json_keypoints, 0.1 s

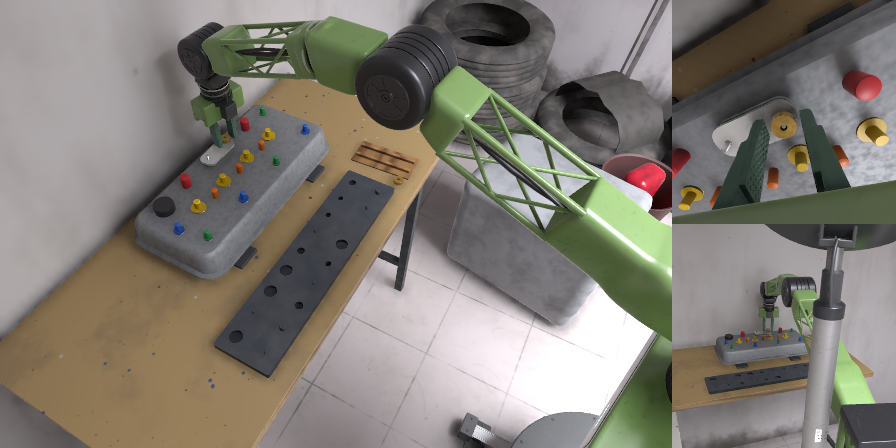R 1136 179 107, 1 0 -100, 6 -100 0, 34. Camera 302 666 933, 44 -46 -77, -72 -70 0
{"arm": {"points": [1135.2, 178.9, 227.2, 1134.4, 205.8, 107.2, 1137.9, 152.3, 107.2]}}

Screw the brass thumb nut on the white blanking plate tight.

{"arm": {"points": [1135.2, 178.5, 227.1, 1125.0, 203.4, 107.1, 1147.0, 154.5, 107.1]}}
